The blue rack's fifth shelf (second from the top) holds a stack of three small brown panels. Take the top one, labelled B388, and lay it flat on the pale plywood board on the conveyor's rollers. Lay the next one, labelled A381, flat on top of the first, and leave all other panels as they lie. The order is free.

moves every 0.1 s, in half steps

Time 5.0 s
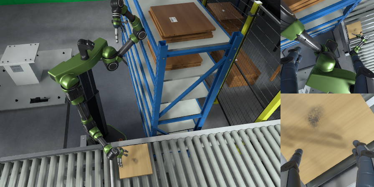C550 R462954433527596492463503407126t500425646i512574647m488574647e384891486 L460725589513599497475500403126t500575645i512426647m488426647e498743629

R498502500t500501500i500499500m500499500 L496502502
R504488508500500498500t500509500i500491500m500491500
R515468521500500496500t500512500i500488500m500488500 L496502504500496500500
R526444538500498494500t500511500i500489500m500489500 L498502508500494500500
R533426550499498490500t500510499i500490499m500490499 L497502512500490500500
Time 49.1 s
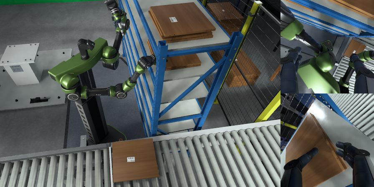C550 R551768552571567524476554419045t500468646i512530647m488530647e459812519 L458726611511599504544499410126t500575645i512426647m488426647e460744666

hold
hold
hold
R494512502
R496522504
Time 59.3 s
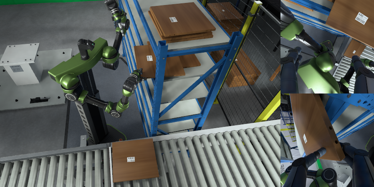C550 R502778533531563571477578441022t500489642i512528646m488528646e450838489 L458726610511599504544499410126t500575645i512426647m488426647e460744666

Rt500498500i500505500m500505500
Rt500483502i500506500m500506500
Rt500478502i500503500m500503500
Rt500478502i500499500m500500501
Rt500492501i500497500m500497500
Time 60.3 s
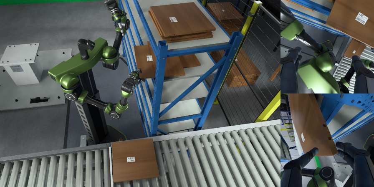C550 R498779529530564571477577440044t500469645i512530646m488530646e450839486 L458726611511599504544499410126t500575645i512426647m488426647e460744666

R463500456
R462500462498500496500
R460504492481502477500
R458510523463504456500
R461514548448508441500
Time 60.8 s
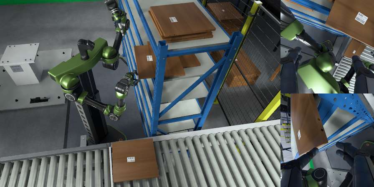C550 R491780525542567562487571431044t500469645i512530646m488530646e448840483 L458726610511599504544499410126t500575645i512426647m488426647e460744666

R466518556444508434500
R472522556442508432500
R479524555442508432500
R481524553442508434500
R483524553442506434500
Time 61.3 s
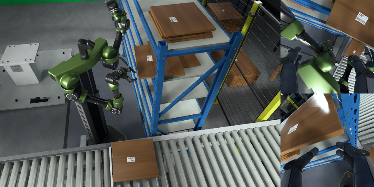C550 R488784537577556530510536407044t500469645i512530646m488530646e449845501 L458726611511599504544499410126t500575645i512426647m488426647e460744666

R483520553440506434500
R483518555440504434500
R485514555440504434500
R485512553438504436500
R483506549434504440500
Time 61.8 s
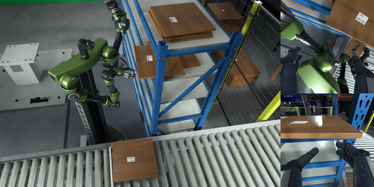C550 R486787548597521510513486402044t500469645i512530646m488530646e440857524 L458726611511599504544499410126t500575645i512426647m488426647e460744666

R481502545431504442500
R479496541429506446500
R480490539427506449500
R482486539423506453500
R488484539420506459500
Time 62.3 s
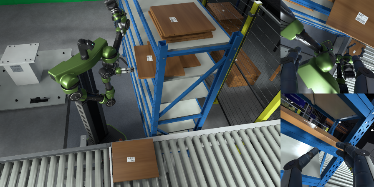C550 R483784557599486504494436424044t500469645i512530646m488530646e426867539 L458726611511599504544499410126t500575645i512426647m488426647e461744666

R500484540418504463500
R516484541416502471500
R539486543417500477500
R559488544421500485500
R574492543434502492500
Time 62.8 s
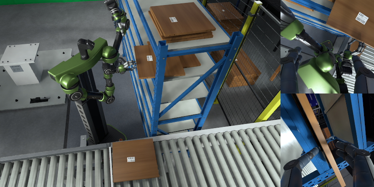C550 R490780567595474516479406473044t500469645i512530646m488530646e423865546 L458726611511599504544499410126t500575645i512426647m488426647e461744666

R580494541452504497500
R576496537468506500500
R568496534480508503500
R556496528488508503500
R547496523492506502500
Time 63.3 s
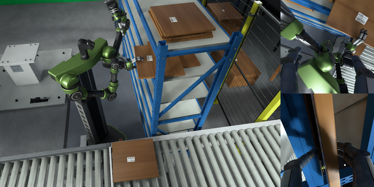C550 R506779574596478517479402494044t500469645i512530646m488530646e428858550 L458726611511599504544499410126t500575645i512426647m488426647e461744666

R537498518496504502500
R527498514498504502500
R516500507
hold
hold
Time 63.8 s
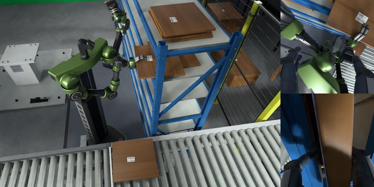C550 R511779577597479515480402496044t500469645i512530646m488530646e430855551 L458726611511599504544499410126t500575645i512426647m488426647e460744666

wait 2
Rt500504501i500499501m500499501
Rt500519503i500493503m500493503
Rt500540501i500486508m500486508
Rt500557490i500482508m500482508
Rt500558482i500484505m500484505
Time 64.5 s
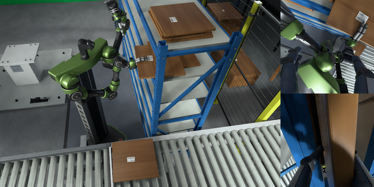C550 R512781577597482515482402496018t500484655i512520656m488521656e429856551 L458726611511599504544499410126t500575645i512426647m488426647e460744666

Rt500557476
Rm500491499
R490484497t500557470i500491499m500491499
Rt500559467m500490499
Rt500565461i500488498m500488498
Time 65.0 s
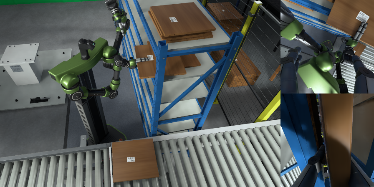C550 R512780577598486515486401497012t500489655i512518657m488519657e431853552 L459726611511599504544499410126t500575645i512426647m488426647e460744666

Ri500489498m500489498
Rt500566459i500486497m500487498
Rt500566459i500485497m500486497
Rt500567457i500484496m500485497
Rt500566458i500484497m500484497
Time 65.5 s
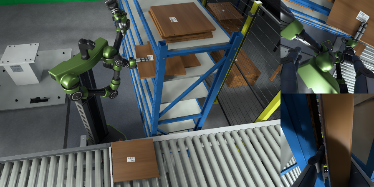C550 R512780577598486515486401497012t500488655i512517657m488517657e431853552 L459726611511599504544499410126t500575645i512426647m488426647e460744666

Rt500568456i500483496m500483496
Rt500567457i500480495m500482496
Rt500568455i500478494m500481495
Ri500478494m500480495
Rt500569453i500477494m500479494
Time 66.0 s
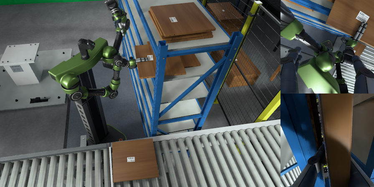C550 R512780577598486515486401497011t500488655i512516657m488517657e431853552 L459726611511599504544499410126t500575645i512426647m488426647e460744666

Rt500569454i500476493m500477494
Rt500570452m500476493
Rt500570453i500476493m500475493
Rt500571451i500474492m500474492
Rt500571452i500473492m500473491
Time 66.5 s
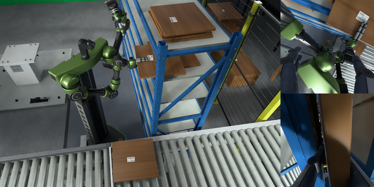C550 R512780577598486515486401497011t500487655i512516657m488516657e431853552 L459726611511599504544499410126t500575645i512426647m488426647e460744666

R494488502503498482500t500571450i500472491m500472491
R494478508503496478500t500571452i500472491m500471490
R493466514504492472500t500572450i500471490
R491454519506486464500t500572451i500470490m500471490
R491440523511482455500t500573450i500470489m500471490
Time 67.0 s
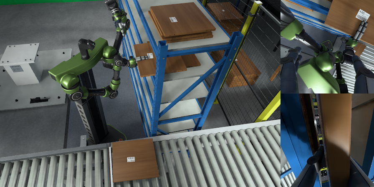C550 R511776580596479520479402495011t500485656i512514656m488514656e431853552 L459726611511599504544499410126t500575645i512426647m488426647e460744666

R490436525513480449500t500573451i500469489m500470489
R487440521515480447500t500573450i500468488
R481454511515480445500t500573451m500469489
R474474496517482445500t500573450i500467487
R459504477520488443500t500573451i500466487m500468488
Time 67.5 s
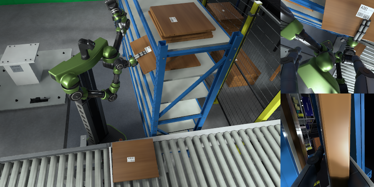C550 R509767583582451530455413483011t500485656i512513656m488514656e429859547 L459726611511599504544499410126t500575645i512426647m488426647e460744666

R444534465519496445500t500573450i500466486m500467488
R426564463519504449500t500573451i500465486m500466487
R414582469517512457500t500573450m500465487
R409592482512516463500t500573451i500464485m500465486
R406596492510518469500t500573450i500463485m500464486
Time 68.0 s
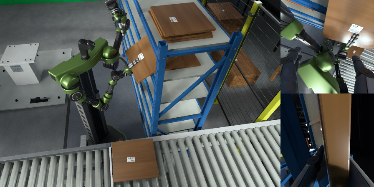C550 R494785576570432522435427479011t500485656i512513656m488514656e407881535 L458726610511599504544499410126t500575645i512426647m488426647e460744666

R406594496508518472500t500573451i500462484m500463485
R404590496507516476500t500573450m500462485
R398586494505514480500t500573451i500461483m500461484
R392578489505510482500t500573450
R387570483t500573451i500460482m500460483
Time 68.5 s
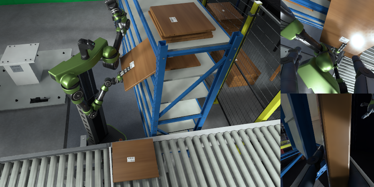C550 R473806575567427513429431486011t500485656i512513656m488513656e380893521 L459726611511599504544499410126t500575645i512426647m488426647e461744665

R383562479t500574450i500460482
R379554477503498488500t500573451i500459482m500459482
R377550472503496490500t500574450i500459481
R380550465503496490500t500574451m500459481
R389554453503500490500t500575450i500459481m500459481
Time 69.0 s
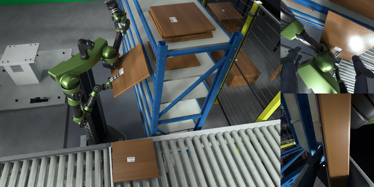C550 R448821569569429515430430485011t500483656i512511656m488511656e360895498 L458726611511599504544499410126t500575645i512426647m488426647e461744666

R404558438503506490500t500575451m500459481
R419562423503512490500t500576450i500459480
R440566408503518490500t500575451i500459480m500459480
R458568401505524490500t500576450
R474566400505528488500t500576451i500459480m500459480
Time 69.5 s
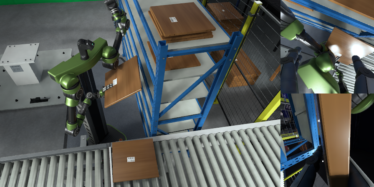C550 R434837551572431508432427492011t500481656i512509655m488510655e350886470 L458726610511599504544499410126t500575645i512426647m488426647e461744666

R486562405505530488500t500577449
R489558415503530488500t500577451
R491552425503528488500t500578449
R490548435501526488500t500578451
R491542443501524488500t500579449i500462481
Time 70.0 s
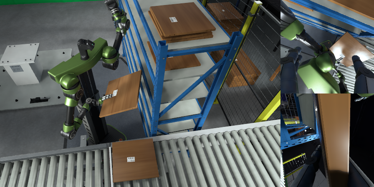C550 R433852534574433494433426505011t500479656i512507655m488507655e345880460 L458726611511599504544499410126t500575645i512426647m488426647e461745666

R493534453501522488500t500579451m500462481
R492526463501518486500t500580449i500463482
R493512478501512486500t500579451m500463482
Rt500580449i500464482
Rt500580451i500465483m500464482
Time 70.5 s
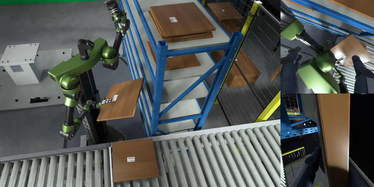C550 R432857528573433486434426511011t500478657i512506655m488507655e344879459 L458726610511599504544499410126t500575645i512426647m488426647e461745666

Rt500581449m500465483
Rt500580451i500466483
Rt500581449
R496490500497500484500t500580451i500467484m500466483
R496496496497502482500t500581449m500466484
R495510484497510482500t500580451i500468485m500467484
R494528468497518484500t500581449
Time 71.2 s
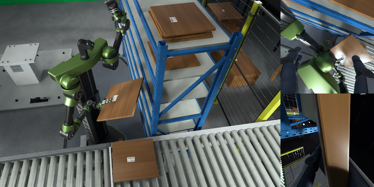C550 R432858527572432486433427512011t500478657i512507655m488507655e343879460 L458726610511599504544499410126t500575645i512426647m488426647e461745666

R491546453499526488500t500580451m500467485
R489560447501532490500t500581449i500469485m500468485
R489572443500538492500t500580451i500469486
R492582441500542492500t500581449i500470486
R495586444502542494500t500580451m500469486
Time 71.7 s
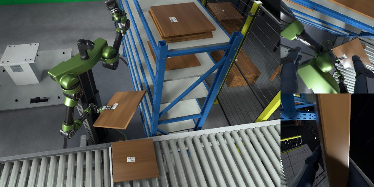C550 R431873516568433469439425527011t500478657i512507655m488507655e343881463 L458726610511599504544499410126t500575645i512426647m488426647e461745666

R501588448502542496500t500581449i500471487
R511590453504542498500t500580451
R519590457504542498500t500581449m500470486
R528592462506542500500t500580451i500472487
R536592466508542502500t500581449m500471487
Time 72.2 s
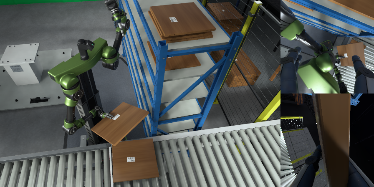C550 R434895505559440445454420538011t500478657i512507655m488507655e343887477 L458726610511599504544499410126t500575645i512426647m488426647e461745666

R548592473510540505500t500580451i500473488
R555590477512538505500t500581449
R565588482512536505500t500580451m500472488
R573584486514534505500t500581449
R583580487516532507500t500580451i500474489
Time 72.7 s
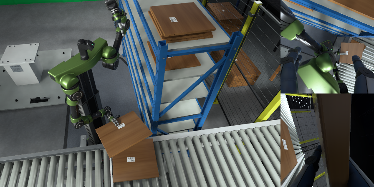C550 R446916500545455423474411537012t500478657i512507655m488507655e354894498 L458726610511599504544499410126t500575645i512426647m488426647e461745666

R591576490518532507500t500581449m500473488
R599570488518530505500t500580451i500475490
R601562490518528505500t500581449m500473489
R601554490516526503500t500580451m500474489
R591546494514522503500t500581449i500476490
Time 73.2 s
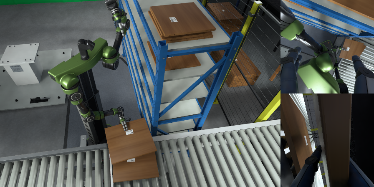C550 R467933497529476407489403522012t500478657i512507655m488507655e380894515 L459726610511599504544499410126t500575645i512426647m488426647e461744666

R567540492514514503500t500580451
R542538495512508501500t500581449i500476491m500475490
R518536493512504501500t500580451
R504534494510500501500t500581449i500477491
R496528496506500500500t500580451
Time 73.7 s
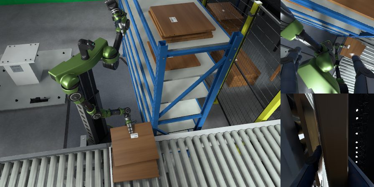C550 R477943496522494403494400504012t500479657i512507655m488508655e392891520 L459726610511599504544499410126t500575645i512426647m488426647e460744666

R496524496502498500500t500580449i500477491m500475490
R496520498502498500500t500578451i500476491
R498516498504498500500t500577449
R498508498t500575451m500470489
Rt500574450i500472490
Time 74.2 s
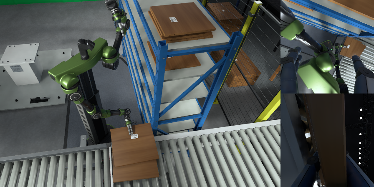C550 R477948496523498403495400501011t500485656i512513656m488514656e393890520 L458726611511599504544499410126t500575645i512426647m488426647e461744666

Rt500573451i500471489m500467488
Rt500573450i500470489m500466487
Rt500572451i500469488m500465487
R496502500501500510500t500550478i500495499m500495499
Rt500538486i500501500m500501500
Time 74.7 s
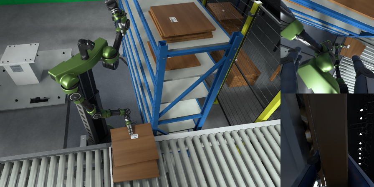C550 R477948496524499403497400500011t500487655i512515657m488516657e393890520 L458726611511599504544499410126t500575645i512426647m488426647e460744666

Rt500510498i500515501m500515501
Rt500475502i500534497m500535497
Rt500441494i500545492m500545492
Rt500441490i500544490m500545489
Rt500462489i500528491m500527491
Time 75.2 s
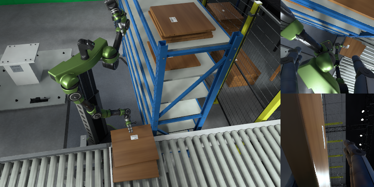C550 R477948496524500403500400500100t500442653i512559652m488560652e394890520 L458726611511599504544499410126t500575645i512426647m488426647e460744666

Rt500481492i500515494m500514494
Rt500491495
Rt500495497
R495502512t500497498
R492506536t500499500m500501500
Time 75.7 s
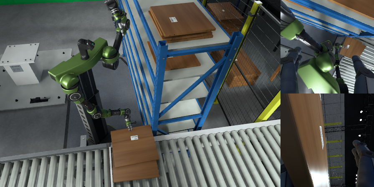C550 R476948496524498403499400502126t500421643i512574647m488573647e394890520 L458726611511599504544499410126t500575645i512426647m488426647e461744666

R486510563506502500500t500501501
R479514585508502502500t500503502
R478510601516504505500t500504502
R479502611526504506500
R490486590538504508500t500502501
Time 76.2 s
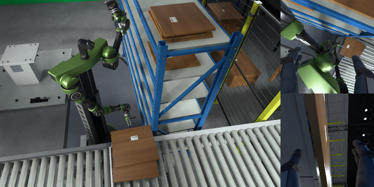C550 R473950514522507403501400494126t500424645i512574647m488574647e397888527 L458726611511599504544499410126t500575645i512426647m488426647e461744666

R505468552547500511500
R517454511551498513500
R523450483549494511500
R526452466544494509500
R527458456538494508500
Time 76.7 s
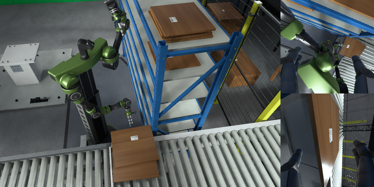C550 R476942518522541412510409460126t500425645i512574647m488574647e390891521 L458726611511599504544499410126t500575645i512426647m488426647e461744666

R525470453528496506500
R519482453516498505500
R513492453508500502500
R509496452
R505498448
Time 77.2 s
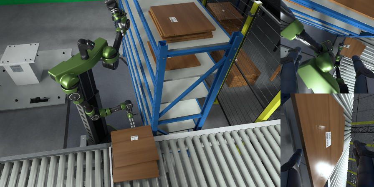C550 R481938509521554418514416448126t500425645i512574647m488574647e390892516 L458726611511599504544499410126t500575645i512426647m488426647e461744666

R506500442
R506502430
R509504416t500507503
R509506412t500509504
R509506412t500510504
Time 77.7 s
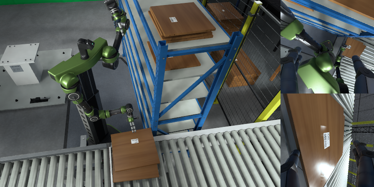C550 R483938496521555419514417447126t500419643i512574647m488574647e389892513 L458726611512599504544499410126t500575645i512426647m488426647e461744666

R509506418t500511505
R509504424t500511505
R508502434t500511505
R506502440
R505502448
